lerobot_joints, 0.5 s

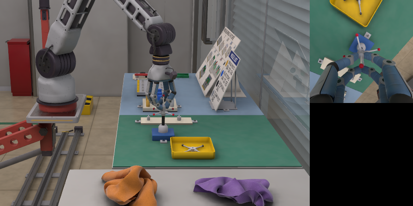R joints 40 26 100 0 53 108, 710 -354 1000, 0 -1 -100, -84 -54 0, 9, tips 18 -12 146, 18 13 146, -18 5 143, -18 -5 143. Torso joints 399. Camera 639 -2116 1534, 3 96 -29, 100 -3 1
{"j1.pos": 39.7, "j2.pos": 26.3, "j3.pos": 100.0, "j4.pos": -0.3, "j5.pos": 53.4, "j6.pos": 108.0, "grip.pos": 7, "thumb_x.pos": 18.1, "thumb_y.pos": -12.2, "thumb_z.pos": 145.9, "index_x.pos": 18.4, "index_y.pos": 12.6, "index_z.pos": 146.1, "middle_x.pos": -18.4, "middle_y.pos": 5.3, "middle_z.pos": 142.6, "ring_x.pos": -18.4, "ring_y.pos": -5.1, "ring_z.pos": 142.7, "t1.pos": 398.6}

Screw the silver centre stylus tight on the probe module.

{"j1.pos": 38.6, "j2.pos": 27.3, "j3.pos": 98.1, "j4.pos": -0.3, "j5.pos": 54.1, "j6.pos": 154.3, "grip.pos": 0, "thumb_x.pos": 18.3, "thumb_y.pos": 0.0, "thumb_z.pos": 141.5, "index_x.pos": 17.4, "index_y.pos": -5.4, "index_z.pos": 137.8, "middle_x.pos": -18.4, "middle_y.pos": -3.9, "middle_z.pos": 138.9, "ring_x.pos": -18.4, "ring_y.pos": 4.1, "ring_z.pos": 139.0, "t1.pos": 398.6}
